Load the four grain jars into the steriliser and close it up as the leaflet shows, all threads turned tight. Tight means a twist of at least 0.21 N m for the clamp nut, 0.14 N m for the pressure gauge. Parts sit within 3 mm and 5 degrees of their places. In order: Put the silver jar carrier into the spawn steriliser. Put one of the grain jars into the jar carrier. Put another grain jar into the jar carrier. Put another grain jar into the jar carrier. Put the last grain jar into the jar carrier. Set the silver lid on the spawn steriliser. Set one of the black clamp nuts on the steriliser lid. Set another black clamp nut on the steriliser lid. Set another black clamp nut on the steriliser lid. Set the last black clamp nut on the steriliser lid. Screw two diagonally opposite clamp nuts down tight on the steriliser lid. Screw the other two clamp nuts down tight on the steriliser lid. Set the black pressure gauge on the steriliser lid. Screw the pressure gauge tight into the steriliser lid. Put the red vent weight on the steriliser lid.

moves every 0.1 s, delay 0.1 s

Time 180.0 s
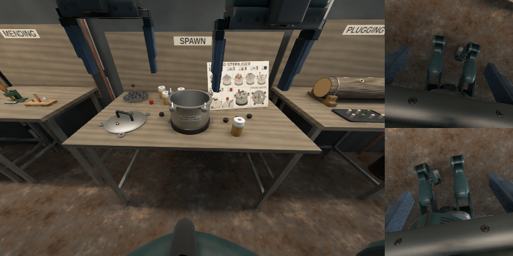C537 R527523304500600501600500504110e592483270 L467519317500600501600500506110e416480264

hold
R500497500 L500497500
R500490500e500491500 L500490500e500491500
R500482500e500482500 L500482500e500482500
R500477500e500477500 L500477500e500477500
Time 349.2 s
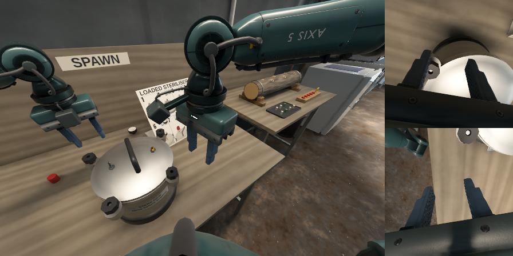C537 R509561300499600500430499571044e581500294 L425570322502599510575492565051e376523258

R560497508 L494523545505455492500e508504518
R561496508 L493524546505455491500e509505519
R561496509 L493524547506455490500e509506519
R560497508 L493525546505456489505e511507521
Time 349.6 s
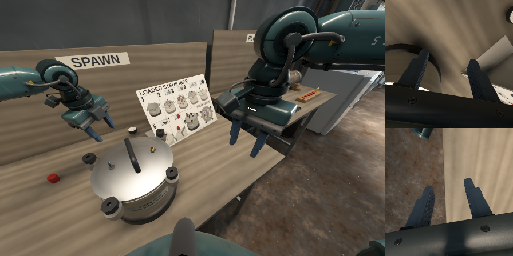C537 R535559303499600500430499571044e605506284 L422579341504598519518480596057e379524266

R560497508 L493525547505456488500e513508523
R561496509 L494525547505456487503e514510523
R560496509 L494524547504457485500e516512524
R558497508 L493525546504457484503
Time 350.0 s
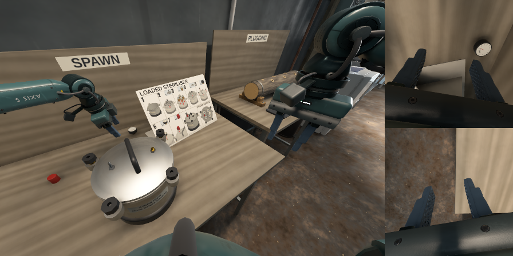C537 R560558307500600500430500571044e622517270 L419589360506596529453477585065e384527275

R550497507 L493525546504457484500
R539497506 L494524545503459483500
R522499504 L495521541503464484500
L495518533503470487500
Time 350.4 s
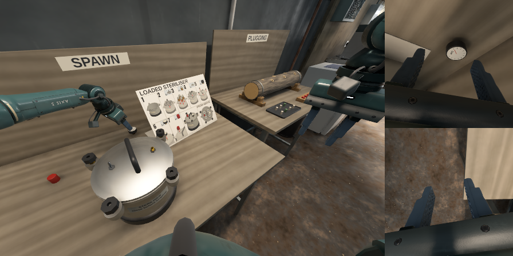C537 R580556309500600500430500571044e630526260 L416599379509592538409492542068e393534286

L497510519502483492500
L499504507501494497503
hold
hold
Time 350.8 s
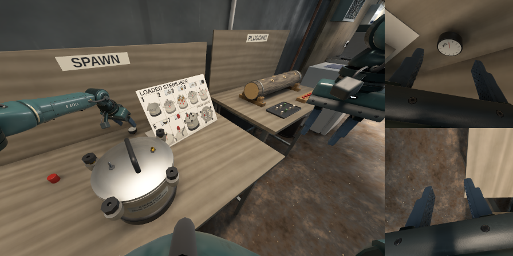C537 R580556310500600500430500571044e630527259 L415603386509591542402500521071e398539291

hold
hold
L500510503500500500496
L501520506
L502524508
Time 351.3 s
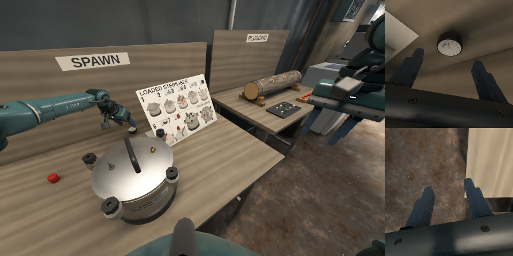C537 R580556310501600500430500571044e630527259 L415604387509590542402500521071e399540291

L502521508
L502519508
L501517508
L501511505500500500496
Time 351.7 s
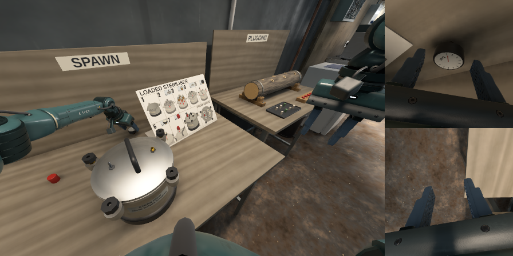C537 R580556310501600500430500571044e630527259 L416613390509591541402500521067e404546295

hold
L500500500500500500497
hold
hold
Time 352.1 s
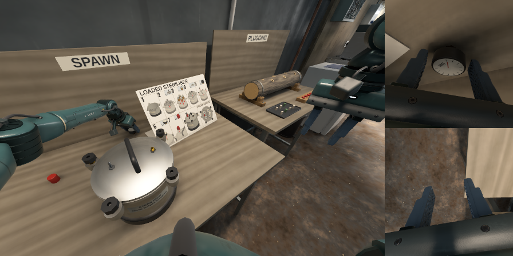C537 R580556310501600500430500571044e630527259 L416616391509591541402500521060e406548296

hold
L500500500500500500496
hold
L500500500500500500496
hold
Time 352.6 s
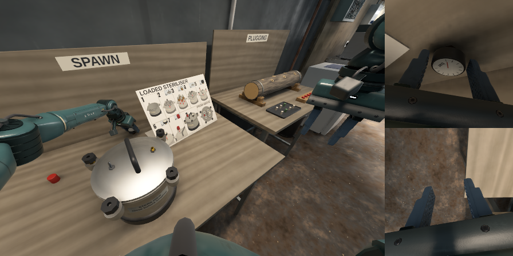C537 R580556310501600500430500571044e630527259 L416616391509591541402500521056e406548296

L500500500500500500496
hold
L500500500500500500496
hold
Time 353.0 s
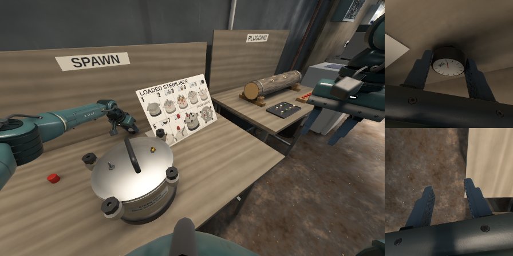C537 R580556310501600500430500571044e630527259 L416616391509591541402500521048e406548296

L500500500500500500496
hold
L500500500500500500496
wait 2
L500486499
L502471497500501500500
L508458487500503500500
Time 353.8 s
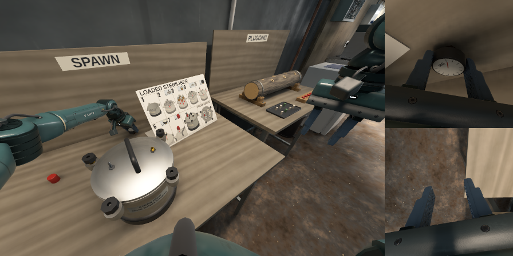C537 R580556310501600500430500571044e630527259 L416615391509591541402500521045e406547296

L515456475499505500500e475464481
L520457467500505500500e473464477
L523461462499505500500
L525465460499505500500
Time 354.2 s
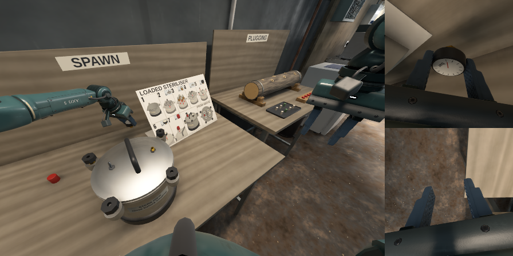C537 R580556310501600500430500571044e630527259 L422597382511591541404500527045e396534289

L526466458499505500500
L527467457500505500500
L527468457500505500500
L527468458499505500500
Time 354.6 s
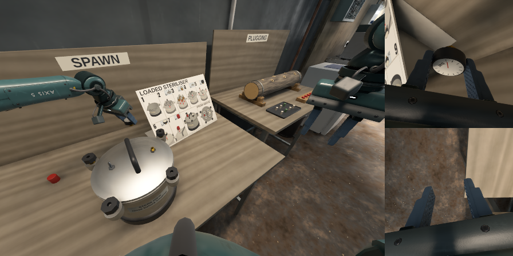C537 R580556310500600500430500571044e630527259 L433582365514591540406500533045e388525278

L527468458499505500500
L527467457499505500500e494483483
L526468456499505500500e496483484
L526468456500505500500e497484485
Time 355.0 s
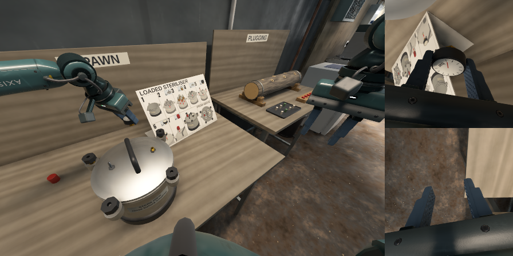C537 R580556310501600500430500571044e630527259 L444569347516591538408500540045e384518271

L527468456500505500500
L528469455499505500500
L527473455499505500500
L528485454500507499500
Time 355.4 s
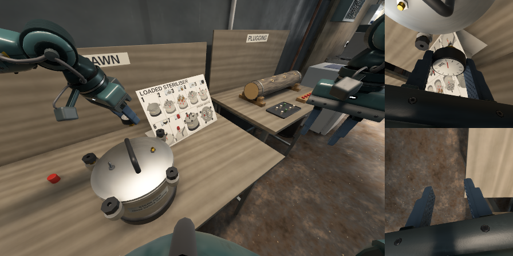C537 R580556310501600500430500571044e630527259 L455556329519591537411500546045e384512265

L527499456500508499500e501491493
L519515470500506500500
L510525485500504500500
L504520495499503499500
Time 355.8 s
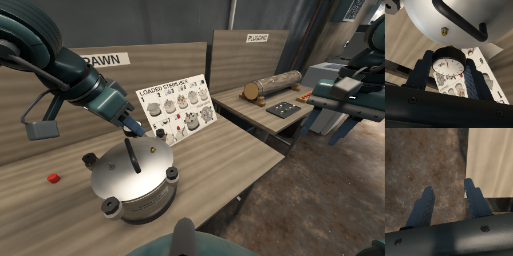C537 R580557310501600500430500571044e630527259 L465554312522591536416499554045e384508263

hold
L500500500500500500500
hold
hold
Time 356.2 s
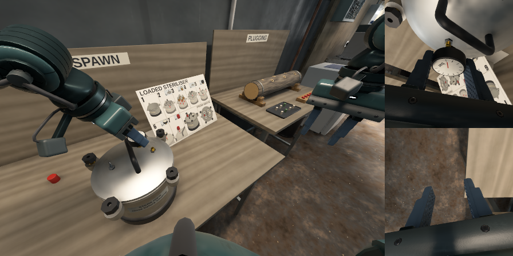C537 R580556310501600500430500571044e630527259 L466559311524591535417500556045e383510264

L507502511
L513503520
L513503519
L508503511
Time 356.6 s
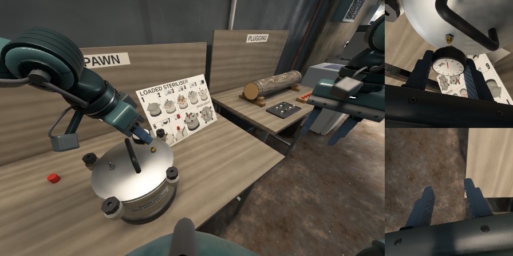C537 R580556310501600500430500571044e630527259 L469560315524591535417500556045e386509267

L504509505
L502516502
L501519501
L500517500
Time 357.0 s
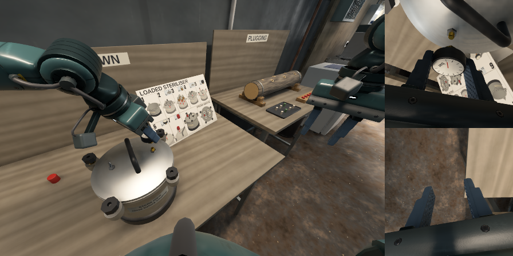C537 R580556310501600500430500571044e630527259 L471564318524591535417500556045e389510271

L500514500
L499511499
L499507499
hold
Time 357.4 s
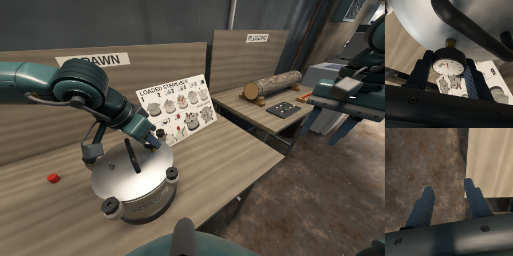C537 R580556310501600500430500571044e630527259 L471569318524590536417500556045e388512272

hold
L499497499e502495499
L499487499e502491496
L500477500
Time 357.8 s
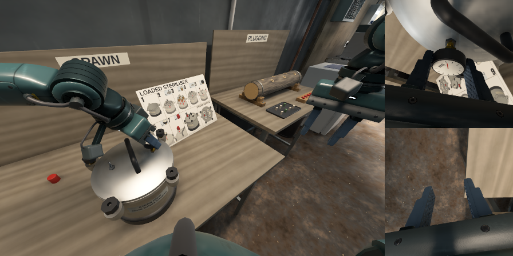C537 R580557310501600500430500571044e630527259 L471569318524591535417500556045e388512272

L500476498
L496482492
L490490486
L487496482
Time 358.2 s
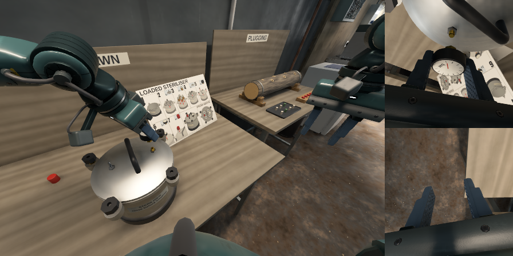C537 R580557310500600500430500571044e630527259 L470561317524591535417500556045e388509269

L488499482
L493500488
hold
hold
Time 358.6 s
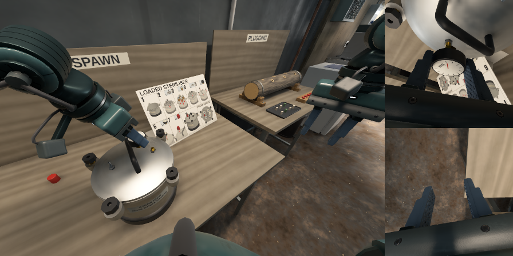C537 R580556310501600500430500571044e630527259 L466560310524591535417500556045e383511263

hold
L506502509
L511503517
L512503518500499500500
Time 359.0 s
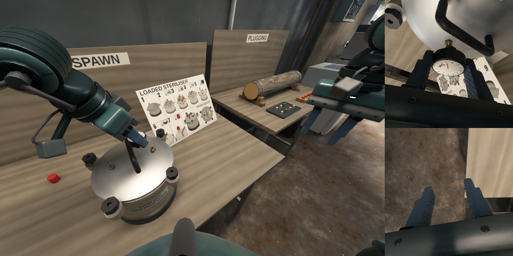C537 R580556310501600500430500571044e630527259 L467560311524591535417500556045e384510265

L509502513
L505503508e507495505
L503506505e504497503
L502513502
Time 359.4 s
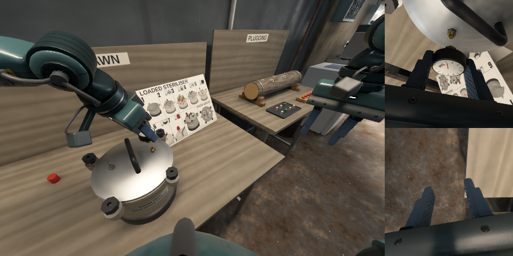C537 R580556310501600500430500571044e630527259 L471561317523591535417500555045e388509270

L500519500
R500500500 L500517500
L500512500
L500510499
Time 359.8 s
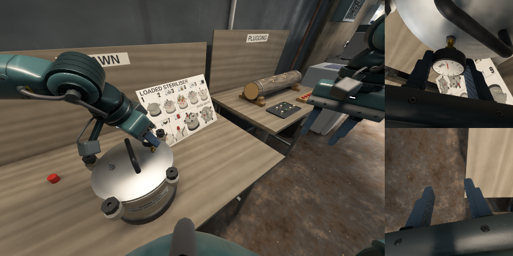C537 R580557310501600500430500571044e630527259 L471568318523591535417500555045e389511271

L500509499
L500508499
hold
hold
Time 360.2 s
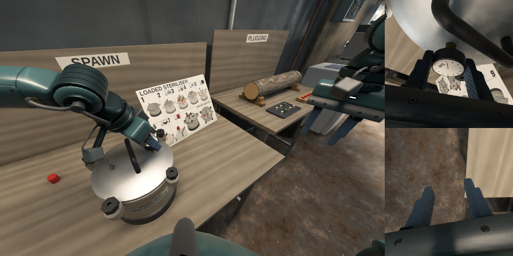C537 R580557310501600500430500571044e630527259 L471571318524590536417500555045e388512272

L499503500499500501510
L499503500499500501509
hold
L500499500
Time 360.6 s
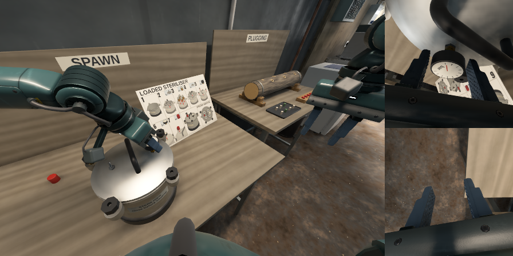C537 R580557310501600500430500571044e630527259 L471572318523591535417500555054e388512272

hold
hold
L500500500
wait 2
L500489500499498499500
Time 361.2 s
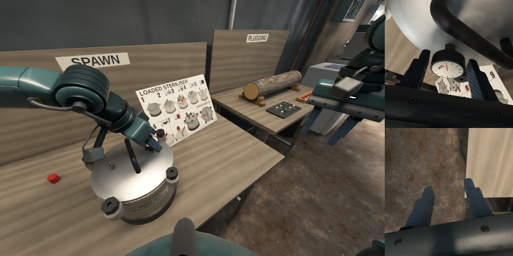C537 R580556310501600500430500571044e630527259 L471571317523591535417500555054e389512272

L500479500497493498500
L500482500492479496500
L500493499486466493500e512486503
L500498499484459492500
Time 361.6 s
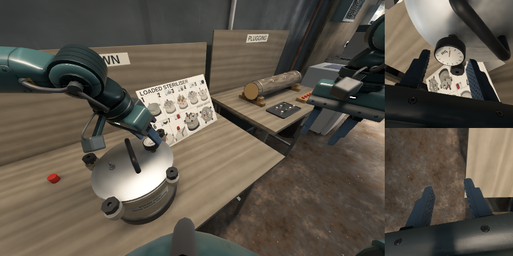C537 R580556310501600500430500571044e630527259 L471565317520593532407508537054e390509272

L500498499484457493500
L500498499484456495500
L500498500485456496500
L500498500487455498500e517485504
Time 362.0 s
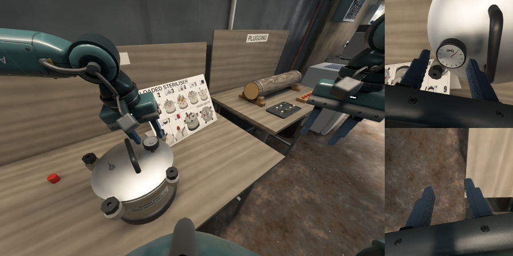C537 R580556310501600500430500571044e630527259 L471564317513597520406518472054e395504274

L499497499488455499500
L500497499488454500500
L500498499489455501500
L500498500491460503500e518487502
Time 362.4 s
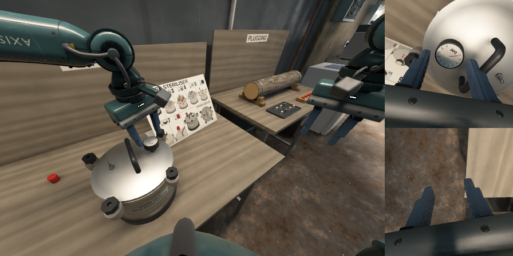C537 R580556310501600500430500571044e630527259 L471563317505600507444509417054e402499276

L500498500493467503500
L500498500497481502500
hold
L500500499500499500500
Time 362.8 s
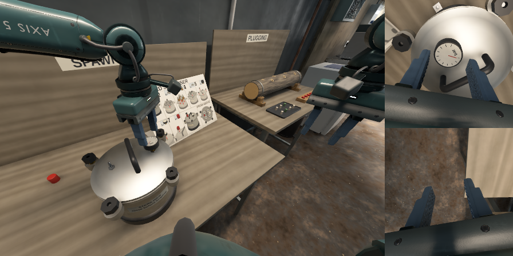C537 R580556310501600500430500571044e630527259 L471562317500600501480501402054e408494277

hold
L500500500
L500501500500500500500
L500503501500493500500
L500507501500486500500
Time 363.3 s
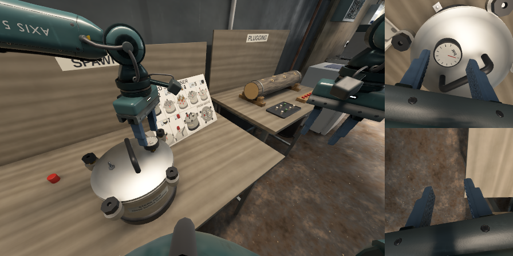C537 R580556310501600500430500571044e630526259 L471562317500600500480500402054e408494277

L500509501499484500500
L501512500499485500500
L501517500500490500500
L500519500
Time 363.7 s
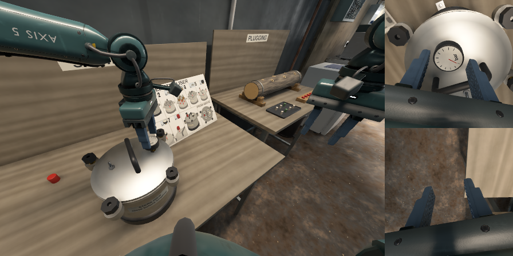C537 R580556310501600500430500571044e630526259 L471566317500600499501499400054e410494277

L500513500
hold
L500500500
L500499500500500500496
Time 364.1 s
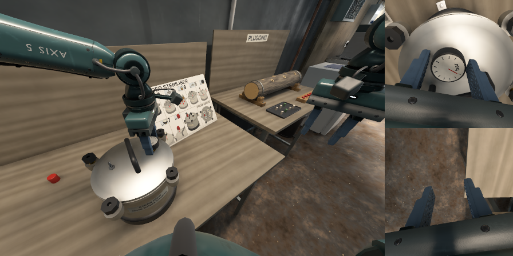C537 R580556310501600500430500571044e630526259 L471572317500600500505500400054e410495279

hold
L500500500500500500496
hold
L500500500500500500496
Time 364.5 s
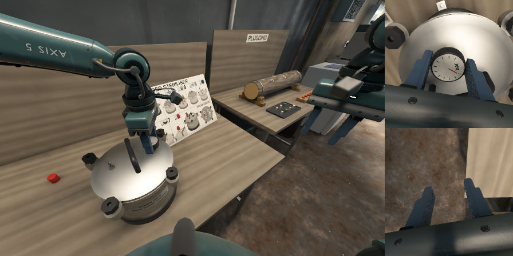C537 R580556310501600500430500571044e630527259 L471571317500600500505500400047e410495279

hold
L500500500500500500496
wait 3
L500500500500522500500
L500500500500545500500
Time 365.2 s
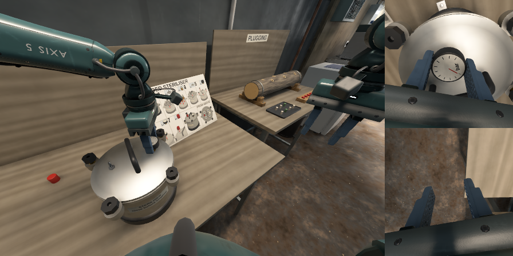C537 R580556310501600500430500571044e630526259 L471571317500600500505500400045e410495279

L500500500500555500500e492513506
L500500500500554499500
L500500500500555499500
L500500501500555500500
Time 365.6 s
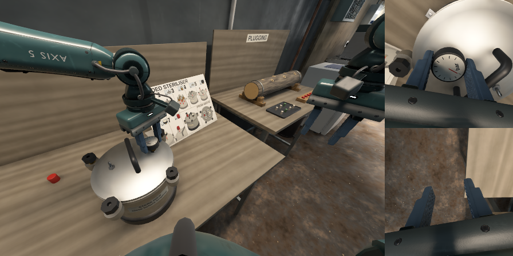C537 R580556310500600500430500571044e630527259 L471571317500600500439500421045e407500281

L500500501500555500500e495511505
L500500501500555499500
L500499501500555499500
L501499501500555499500
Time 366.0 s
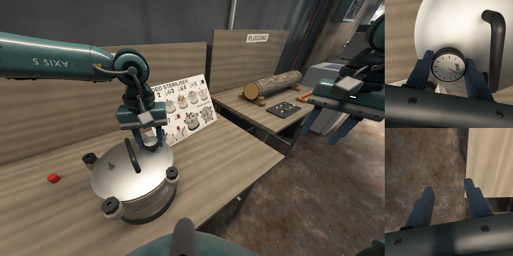C537 R580556310501600500430500571044e630527259 L471572317500600500401500490045e404506284

L501499501500555499500e497510504
L501499501500555499500
L501499501500555499500
L501499501500555499500
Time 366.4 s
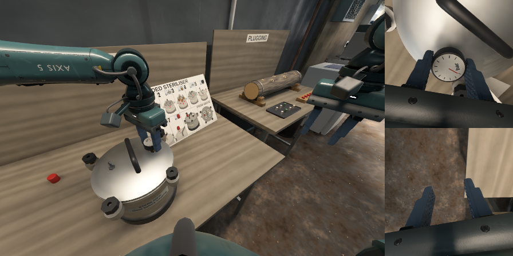C537 R580556310501600500430500571044e630527259 L471572317499600499423500564045e403511286

L501499501500555499500e498509503
L502499501500555499500
L502499501500555499500
L502499500499555499500e498509503
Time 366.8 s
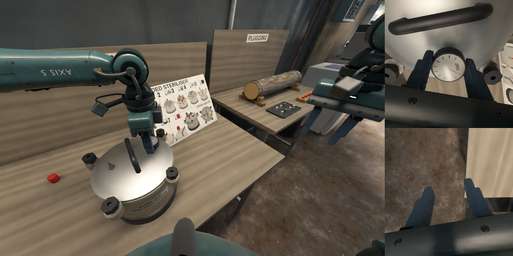C537 R580556310501600500430500571044e630527259 L471572317499600500493500600045e402515287

L502499500499555499500
L501499500499555499500
L501499500499555499500e499509503
L501499500500555500500
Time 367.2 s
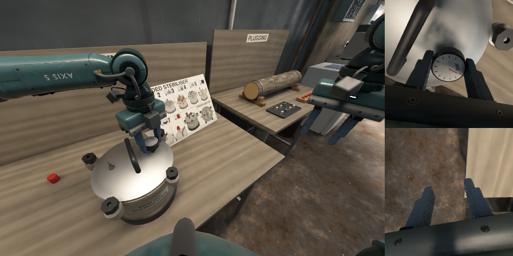C537 R580556310501600500430500571044e630526259 L471572317500600500566500575045e401520289

L501499500500555500500
L501499499500555500500e500506502
L501499499500555500500
L500499499500555500500
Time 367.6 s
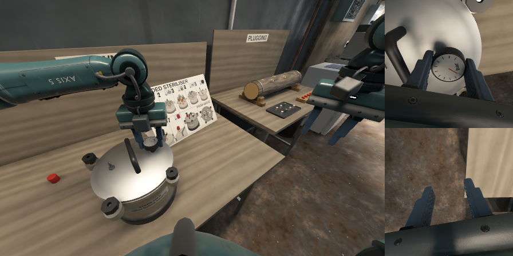C537 R580556310501600500430500571044e630527259 L471572317500600500600500504045e401523290

L500499499500555500500
L500498499500552500500e500504501
L500498500499533500500
L500498500499513500500
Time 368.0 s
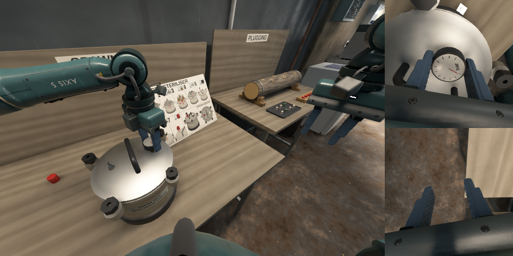C537 R580556310501600500430500571044e630526259 L471572317500600500574500433045e401526291

hold
hold
L499498500500500500510
hold
